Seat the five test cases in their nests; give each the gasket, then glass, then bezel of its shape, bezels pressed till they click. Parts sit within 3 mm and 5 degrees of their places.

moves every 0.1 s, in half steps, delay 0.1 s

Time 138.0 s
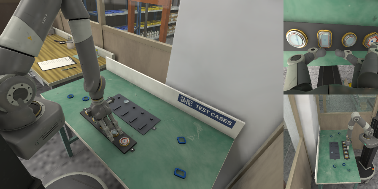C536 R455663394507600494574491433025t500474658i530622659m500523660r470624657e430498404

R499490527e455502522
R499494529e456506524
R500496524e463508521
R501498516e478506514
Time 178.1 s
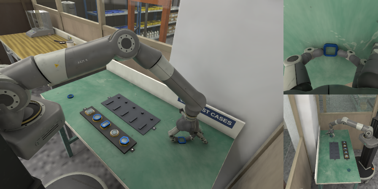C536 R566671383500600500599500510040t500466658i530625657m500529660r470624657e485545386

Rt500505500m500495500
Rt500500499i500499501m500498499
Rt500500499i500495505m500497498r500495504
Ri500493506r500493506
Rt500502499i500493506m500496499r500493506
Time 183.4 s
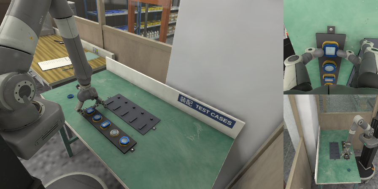C536 R427666430500600500568500574037t500468657i530596676m500528659r470596676e414501413

R500524500
R500524500
R502524500
R502522500
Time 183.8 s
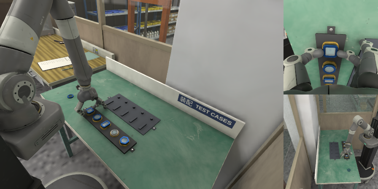C536 R427667430500600500568500574038t500467655i530595676m500528656r470595676e415501413

R500512500
R500502498t500506500m500492500
R500498498t500502500m500497500
R500496498t500499499m500500499
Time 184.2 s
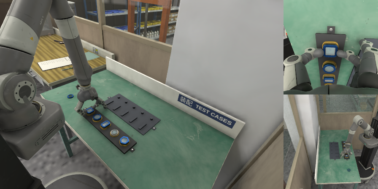C536 R427666430500600500568500574037t500468657i530595676m500528658r470595676e414501412

R502496500m500501499
R502496500
R500498500t500499499m500501499
Rt500499500i500507497m500501500r500507497
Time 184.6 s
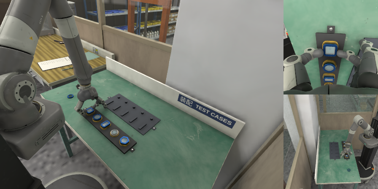C536 R427665430500600500568500574039t500467656i530595676m500528657r470595676e414500412

Rt500499501i500517491m500502502r500518490
Rt500499502i500517490m500503503r500520489
Ri500515490r500518488
R500492500i500512491m500502501r500514490
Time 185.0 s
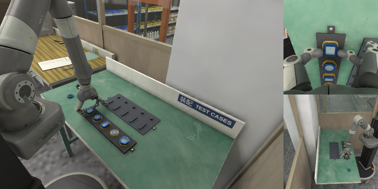C536 R427665430500600500568500574042t500465657i530612667m500531659r470615665e413500412

R498484500t500500501i500511491r500509492
R489474508i500508493m500501501r500506495
R479466520r500503497e439480487
R462468535500498498500i500503498e423486492
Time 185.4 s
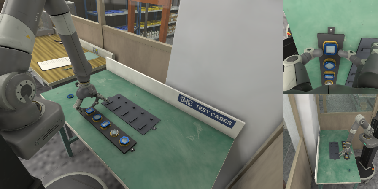C536 R426661431499600500568500574044t500465658i530622659m500532660r470623658e410498410

R446476549r500501499e424496496
R437488556500498500500e428508505
R434498561500496500500e433516510
R434502561
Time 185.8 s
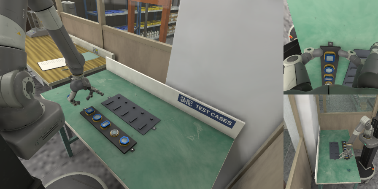C536 R413656442500600500566500575044t500465658i530625657m500532660r470625657e393496409

R432500561500498500500
R432500561500496500500
R434500561
R432502561
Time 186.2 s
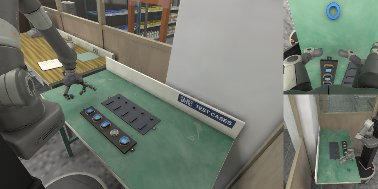C536 R398657456500600499565500576044t500465658i530625657m500532660r470625657e380501411

R434506559502496502500
R441516556
R450528548
R463534533500498500500
